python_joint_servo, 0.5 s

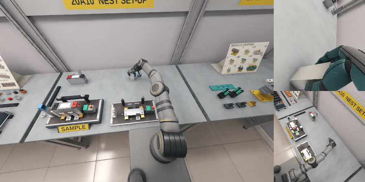R joints 8 79 48 30 -18 51 -74, 696 130 56, 24 -9 -97, 33 94 0, 36, tips 13 14 105, 17 62 106, 4 62 106. Torso joints 577. Base. Head -6 53. Camera 14 152 691, 60 -6 -80, -10 -100 0
arm.servo_j([0.138, 1.385, 0.832, 0.531, -0.309, 0.891, -1.300])
arm.gripper.move(0.036)
arm.move_thumb(0.013, 0.014, 0.105)
arm.move_index(0.017, 0.062, 0.106)
arm.move_middle(0.004, 0.062, 0.106)
torso.move(0.577)
base.move(0.000, 0.000, 0.000)
head.move(-0.099, 0.920)

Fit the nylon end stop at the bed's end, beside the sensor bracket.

arm.servo_j([0.243, 1.203, 0.809, 0.872, -0.318, 0.729, -1.157])
arm.gripper.move(0.018)
arm.move_thumb(0.014, 0.034, 0.099)
arm.move_index(0.017, 0.049, 0.102)
arm.move_middle(0.003, 0.056, 0.103)
